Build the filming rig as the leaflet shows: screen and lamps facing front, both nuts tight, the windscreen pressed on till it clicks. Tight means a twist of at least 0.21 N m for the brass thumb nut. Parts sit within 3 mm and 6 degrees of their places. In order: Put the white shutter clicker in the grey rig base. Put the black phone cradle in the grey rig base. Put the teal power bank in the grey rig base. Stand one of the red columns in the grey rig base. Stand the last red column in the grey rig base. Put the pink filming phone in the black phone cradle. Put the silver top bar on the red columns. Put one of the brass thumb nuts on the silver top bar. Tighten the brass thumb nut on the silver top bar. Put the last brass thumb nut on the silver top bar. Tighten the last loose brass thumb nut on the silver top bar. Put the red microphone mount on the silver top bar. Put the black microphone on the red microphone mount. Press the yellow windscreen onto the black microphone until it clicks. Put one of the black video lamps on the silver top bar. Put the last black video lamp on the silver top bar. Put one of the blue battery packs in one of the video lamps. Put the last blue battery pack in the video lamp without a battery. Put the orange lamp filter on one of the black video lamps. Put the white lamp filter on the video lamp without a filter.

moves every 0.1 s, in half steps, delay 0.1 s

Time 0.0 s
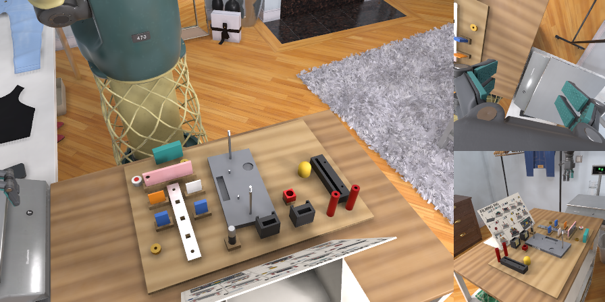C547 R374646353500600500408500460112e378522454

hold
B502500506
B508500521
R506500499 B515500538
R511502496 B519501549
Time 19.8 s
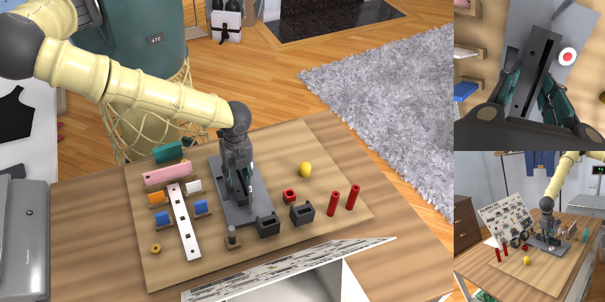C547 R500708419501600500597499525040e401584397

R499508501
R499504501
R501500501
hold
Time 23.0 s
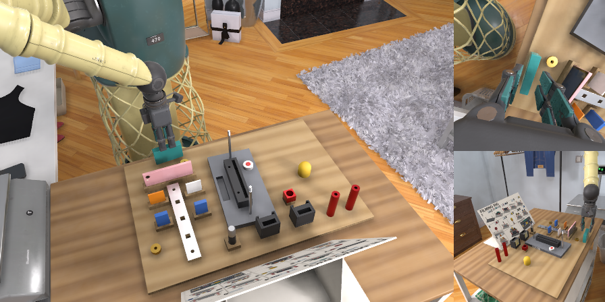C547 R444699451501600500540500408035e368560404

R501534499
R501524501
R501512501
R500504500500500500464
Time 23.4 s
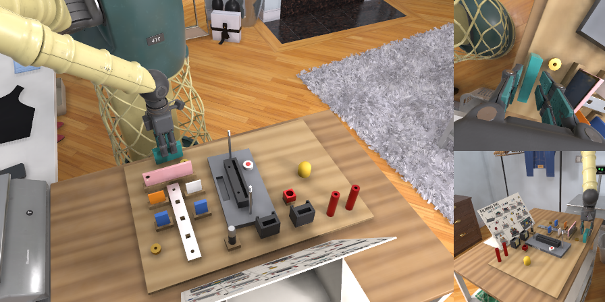C547 R444705451500600500541500409035e373564402

hold
hold
hold
R500496503
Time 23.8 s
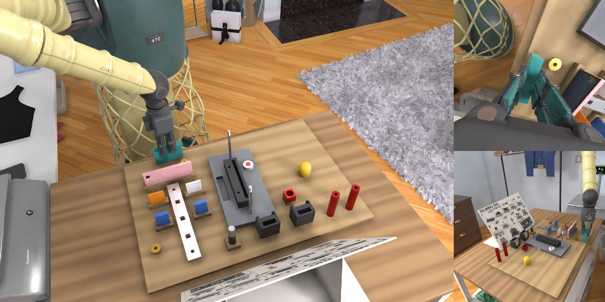C547 R444706451500600500541500409019e373564402

R501478501500498500500e484490506
R507454496500494500500e472474514
R522424483500482500500e463454525
R540406470500466500500e456460523
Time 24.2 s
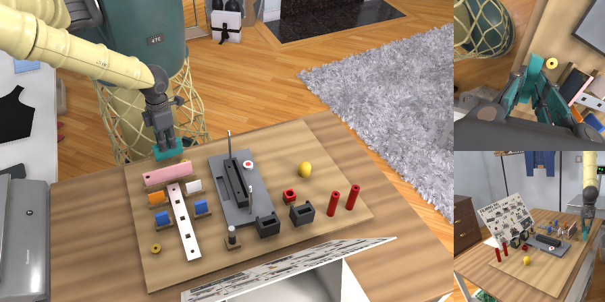C547 R446696450500600499547499412019e368559405

R561414454501446501500e466490506
R577436439501432501500e492512494
R588462430500422500500e518524487
R594480428501418499500e535532482
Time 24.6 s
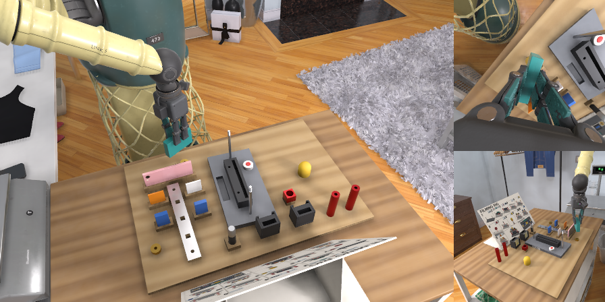C547 R459683440500600500577500437019e364558405

R595498426501416499500e548542476
R595516426499414499500e557552474
R588540430497418497500e562560474
R579562438500428497500e562566474
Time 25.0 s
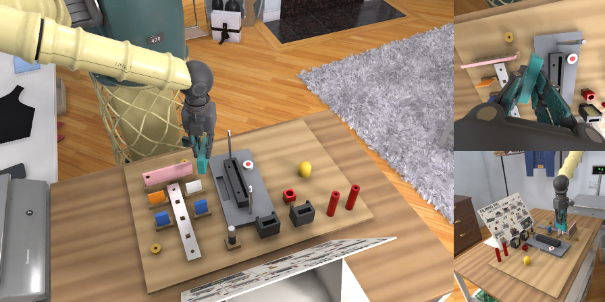C547 R481685422500600501600500501019e378570399

R556568458499450499500e554560479
R527560479497474497500
R506540495
R499516501
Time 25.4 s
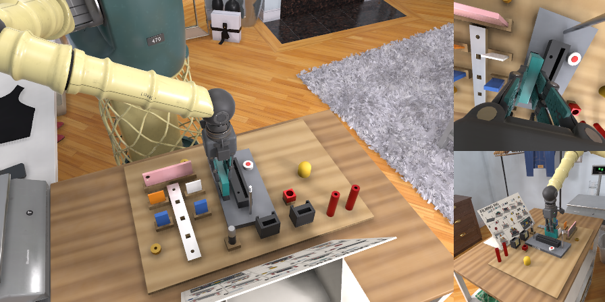C547 R489697416501600500597499525019e386580396

hold
hold
hold
R500500500
R500504500
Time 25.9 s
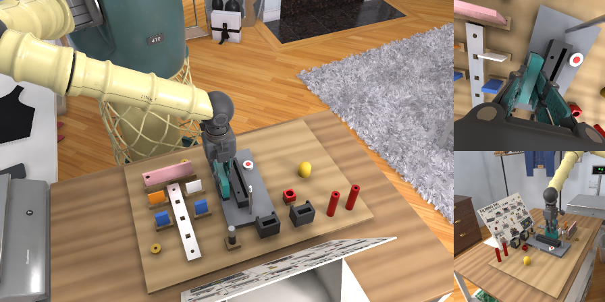C547 R489698416501600500597499525019e386580396

R500508500
R501510501
R500508503
R499506501
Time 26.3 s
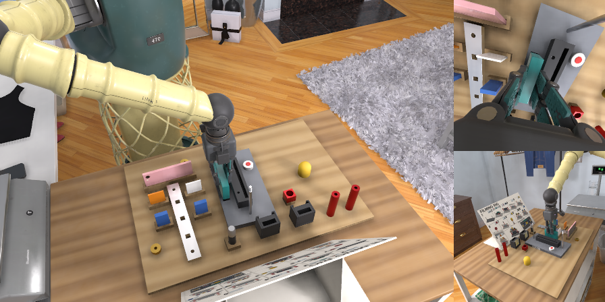C547 R489700416501600500597499525019e386580396

R500504500
R500504500
R501504501
R501506501
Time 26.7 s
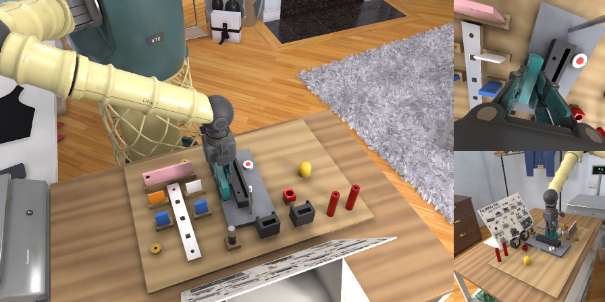C547 R488701416501600500597499525019e387581396

R500506500
R500508500
R500508500
R500508500
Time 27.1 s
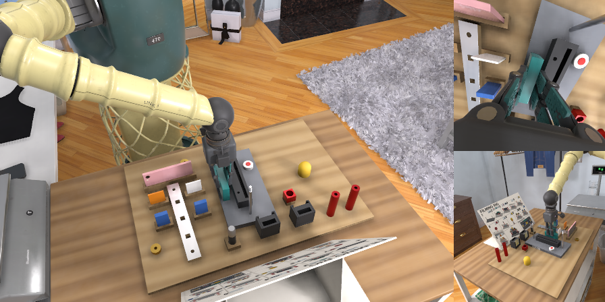C547 R489703416501600500597499525019e388582395

R500506500
hold
hold
R499502501500502500514
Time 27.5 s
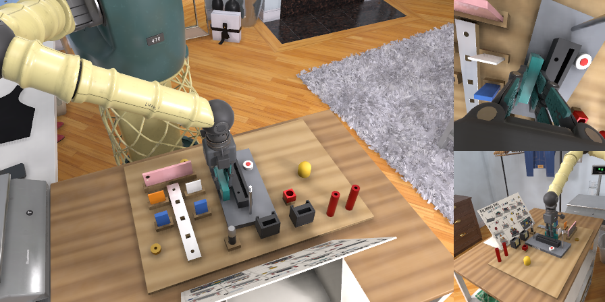C547 R489704416501600500597499525019e388582395

R499502501500502500510
R501500501
hold
R501496501
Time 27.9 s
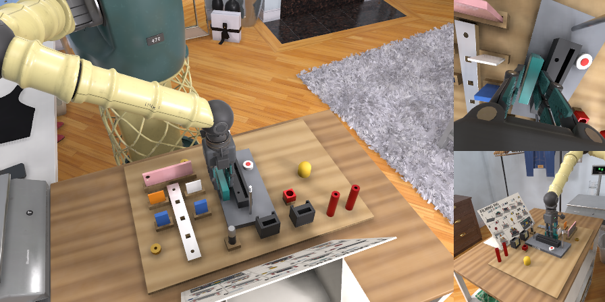C547 R489704416501600500597499524029e388582395

R500480500e493496501
R504462499e490488504
R527452492e509484508
R559452485500498500508e535488509
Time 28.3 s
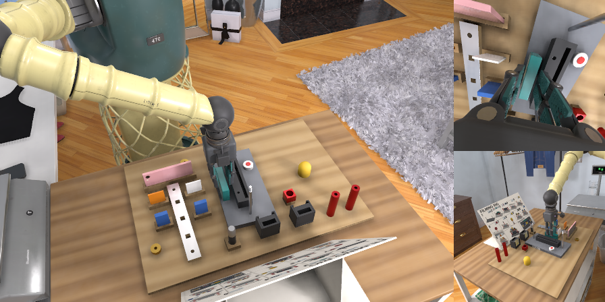C547 R489699416501600500597499524029e388580396

R591460476e566500511
R614470468e587512514
R622480466e598520517
R625484466500500500500e601526520
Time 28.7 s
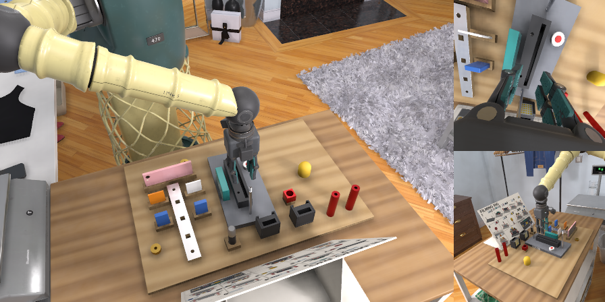C547 R510691410501600501597499525037e404582399

R625488466e601532523
R625492466e605538527
R627494465e604542533
R624496465e607546539
